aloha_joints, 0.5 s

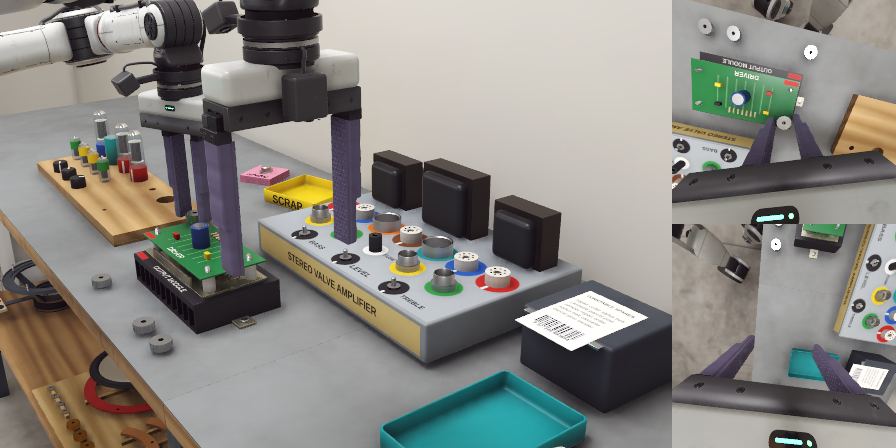R joints 125 30 -118 77 -59 89 -76, 524 -202 1016, 0 0 -100, 91 42 0, 108. L joints 92 49 -83 111 94 -98 108, 425 205 911, 1 0 -100, -71 70 -1, 34. Torso joints 291. Camera 467 -850 1288, 14 92 -36, 99 -16 -3
[1.614, 0.847, -1.446, 1.936, 1.648, -1.702, 1.890, 0.27, 2.189, 0.516, -2.063, 1.341, -1.023, 1.561, -1.318, 0.84, 0.291]

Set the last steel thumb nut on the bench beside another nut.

[1.591, 0.849, -1.417, 1.934, 1.642, -1.714, 0.741, 0.27, 2.191, 0.514, -2.062, 1.339, -1.022, 1.564, -1.318, 0.84, 0.290]
